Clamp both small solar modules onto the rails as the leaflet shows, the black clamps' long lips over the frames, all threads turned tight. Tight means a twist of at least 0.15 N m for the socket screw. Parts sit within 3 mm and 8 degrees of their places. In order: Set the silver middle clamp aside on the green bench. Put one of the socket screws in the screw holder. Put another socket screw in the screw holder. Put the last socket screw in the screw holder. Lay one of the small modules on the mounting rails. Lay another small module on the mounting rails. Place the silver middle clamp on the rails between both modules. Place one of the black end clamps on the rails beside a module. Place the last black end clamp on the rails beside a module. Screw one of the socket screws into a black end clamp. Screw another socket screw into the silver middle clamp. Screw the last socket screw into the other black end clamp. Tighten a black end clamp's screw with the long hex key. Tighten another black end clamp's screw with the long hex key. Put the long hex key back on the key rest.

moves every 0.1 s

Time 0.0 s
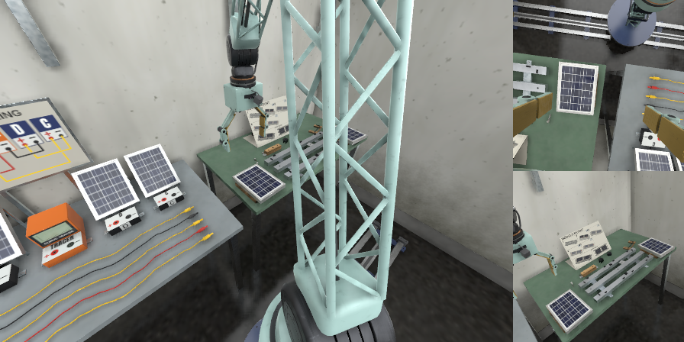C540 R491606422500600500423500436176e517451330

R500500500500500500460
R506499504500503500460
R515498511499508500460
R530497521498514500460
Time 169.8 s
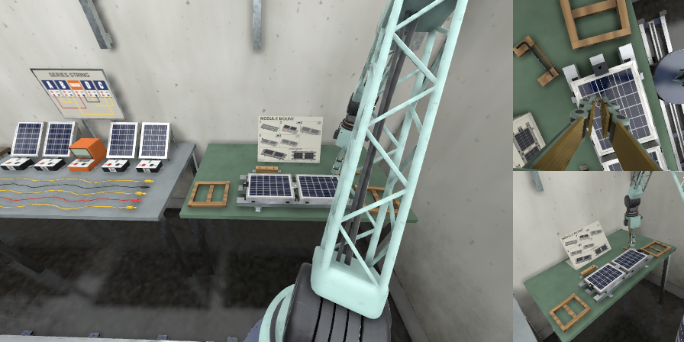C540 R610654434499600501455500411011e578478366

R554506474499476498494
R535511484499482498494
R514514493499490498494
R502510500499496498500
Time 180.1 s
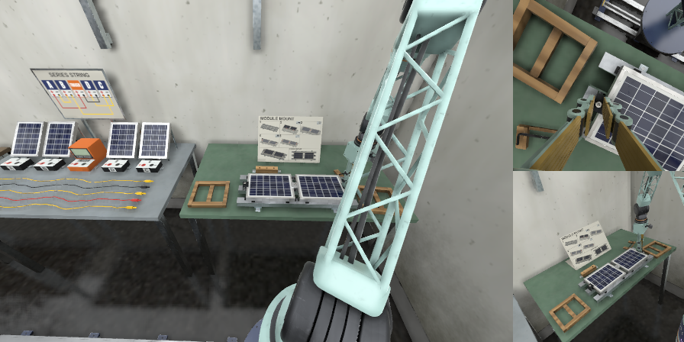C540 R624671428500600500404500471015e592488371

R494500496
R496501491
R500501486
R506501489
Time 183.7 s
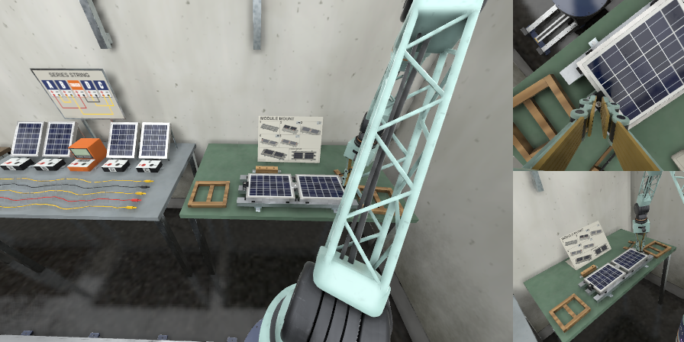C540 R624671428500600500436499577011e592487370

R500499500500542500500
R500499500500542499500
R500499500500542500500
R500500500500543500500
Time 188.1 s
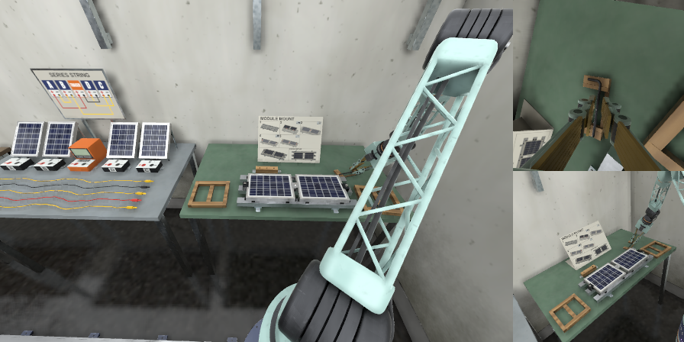C540 R654682467488588546522547415015e621512375

R499513505
R499508504
R499505503
hold
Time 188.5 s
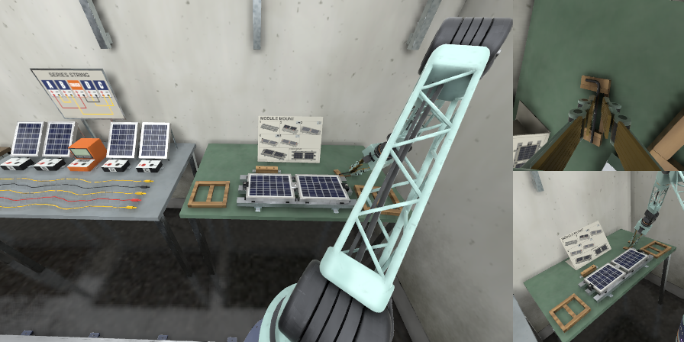C540 R654686469488588546522547415015e622515377

hold
hold
R500501500500500500485
hold
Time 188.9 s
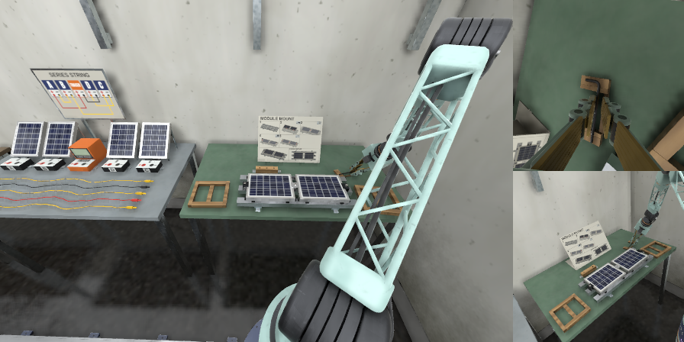C540 R654686469488588546522547415010e622515377

hold
hold
hold
hold
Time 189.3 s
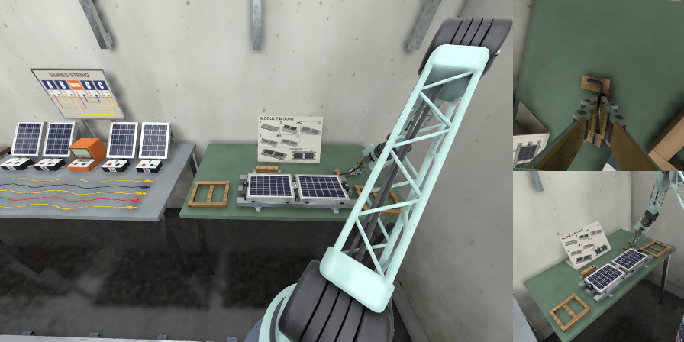C540 R654686469488588546523547415005e622515377

hold
hold
R498488498
R496475496500499499500
R492468490501490497500
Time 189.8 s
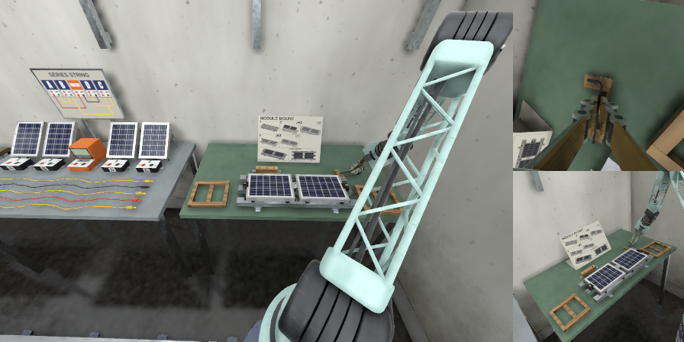C540 R653681468488588546523548415005e620511375

R488474486502480495500
R488482486505470494500
R490487489507464493500
R493492492508461492500
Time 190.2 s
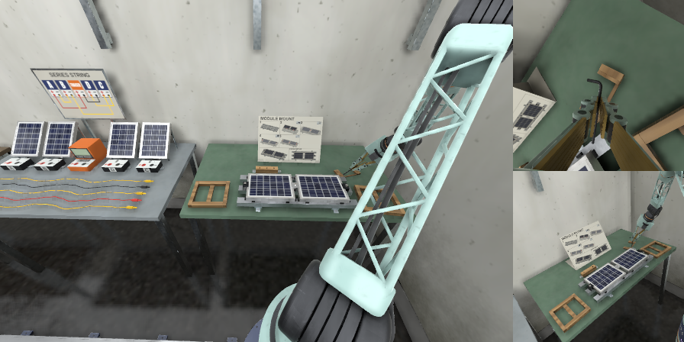C540 R649672463480587546558548434005e620505369

R493493492510461492500
R493493492511462492500
R494494492512463492500
R494494493513463492500
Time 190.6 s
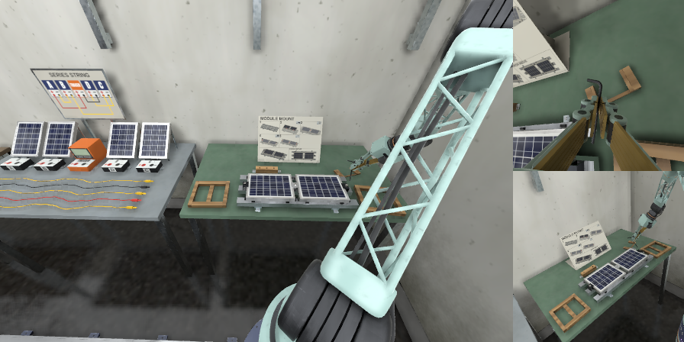C540 R646669460467584544588544484005e624507367

R493494493515463492500
R493494493516464493500
R494495493516465493500
R494495493517465493500
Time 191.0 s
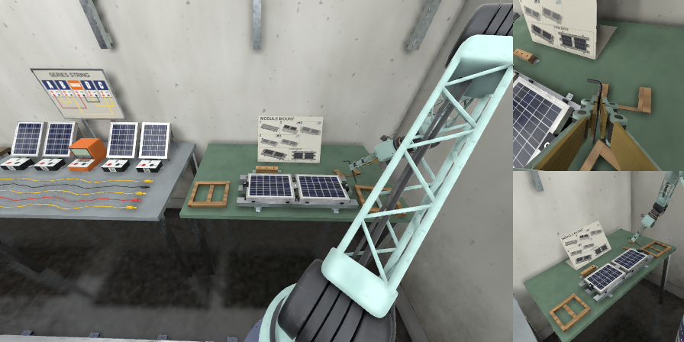C540 R643667456454579541587529540005e628510367

R494494493518465493500
R494495493519465494500
R494495493520466495500
R494496493521466495500
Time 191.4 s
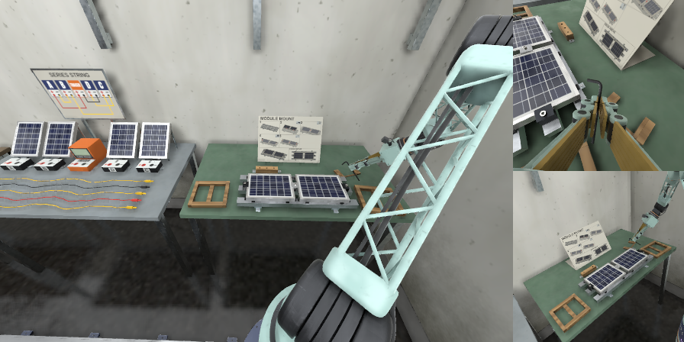C540 R640664454443574535556504583005e632515367

R494495493521467495500
R494495494522468496500
R493495493523467497500
R494495493524468497500
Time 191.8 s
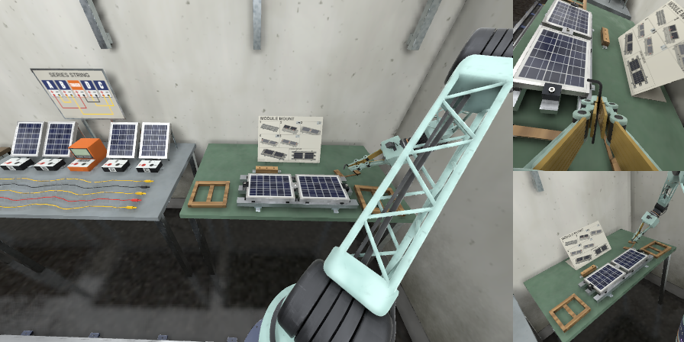C540 R638662451433568528510471595005e636520368

R494496493524468498500
R493496493525469499500
R493496493525469500500
R493496492526470500500
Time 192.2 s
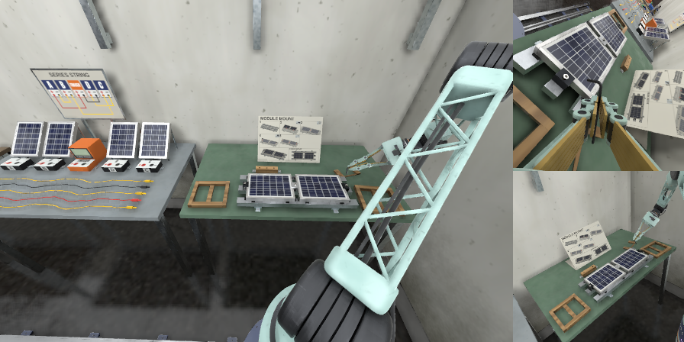C540 R635660447424562519468439573005e638527371

R494496493526470501500
R493495493527471502500
R493496493527471503500
R493496491528471505500
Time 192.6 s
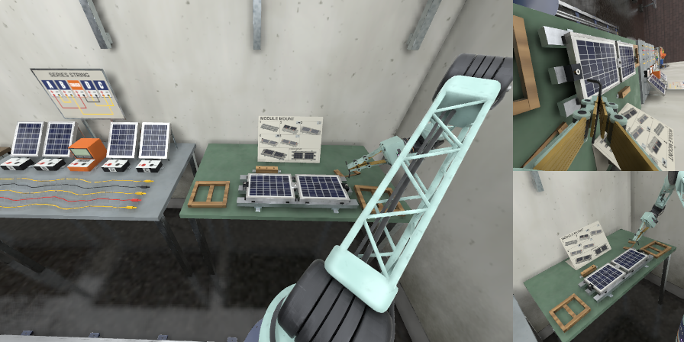C540 R632658444418556508447419525005e639533374

R492497490527472506500
R488500486521478507500
R485503484514484507500
R490507488507491505500
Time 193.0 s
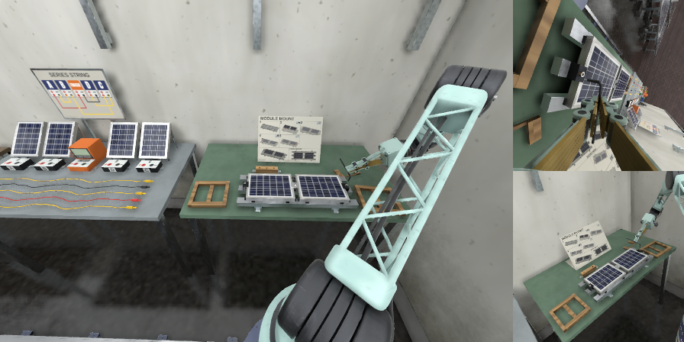C540 R628658439412548497453414480005e640539377

R496510496
R500507500
hold
R500500500
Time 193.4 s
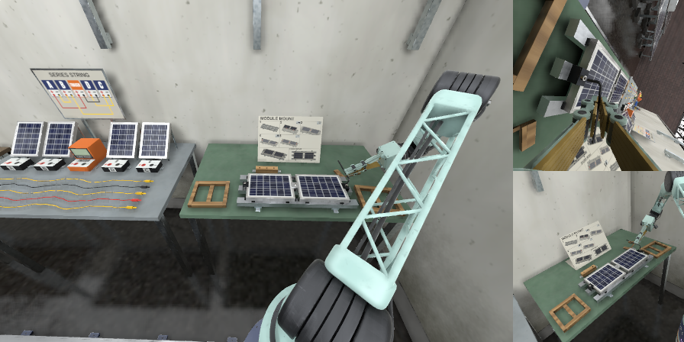C540 R627660438412546494456413478005e640543379

hold
hold
R500502500
R500504500
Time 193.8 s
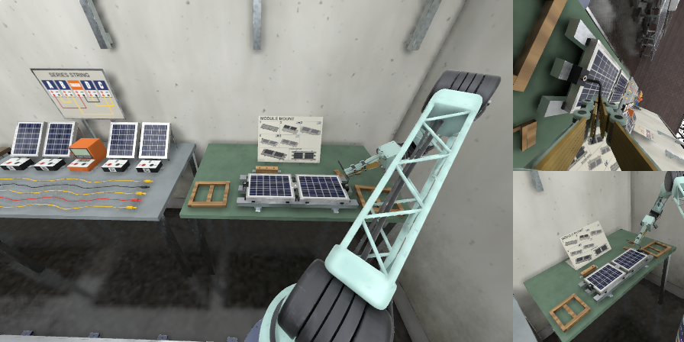C540 R627661438412547495455413478005e640543379

R501505501
R501504501
R500503500
R500503499
